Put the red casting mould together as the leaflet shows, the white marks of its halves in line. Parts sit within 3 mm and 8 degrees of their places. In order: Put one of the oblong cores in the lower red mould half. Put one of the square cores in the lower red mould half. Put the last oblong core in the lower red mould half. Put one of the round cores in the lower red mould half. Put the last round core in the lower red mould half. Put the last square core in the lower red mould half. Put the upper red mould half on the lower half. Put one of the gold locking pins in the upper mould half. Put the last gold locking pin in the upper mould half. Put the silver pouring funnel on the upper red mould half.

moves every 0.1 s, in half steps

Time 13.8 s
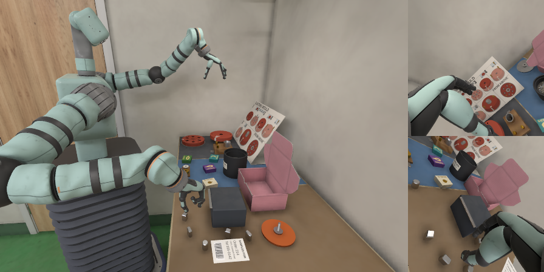C520 R493597364500600500588500548018t513519605i513562606m505536562e405548325 L515513498500600500401500484081t513510603i518411604m503410605e437512521

R485540490t500501500i500496500m500501500
R488536491t500501500i500497500
R492530493t501514496i502487496m500500499
R494524494t500501500i499500500m500500501
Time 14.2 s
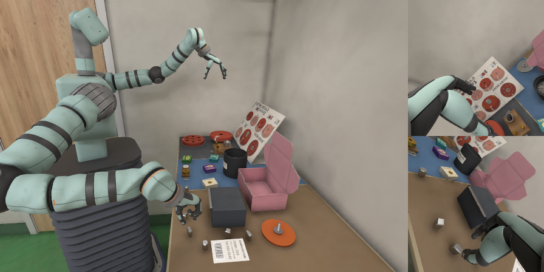C520 R490608362500600500588500548011t513523604i514555605m505537562e401553327 L515513498500600500401500484081t513510603i518411604m503410605e437512521

R495516498t501510498i501489497m500500499
R497510499t499494502i498507502m500500501
R497504499
hold
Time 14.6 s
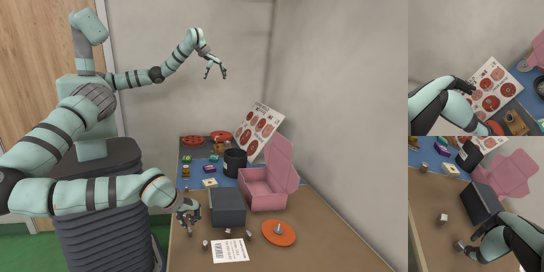C520 R490611361500600500588500548007t513525604i513553605m505537562e401555328 L515513498500600500401500484081t513510603i518411604m503410605e437512521

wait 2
Ri500501500
hold
R497494502
hold
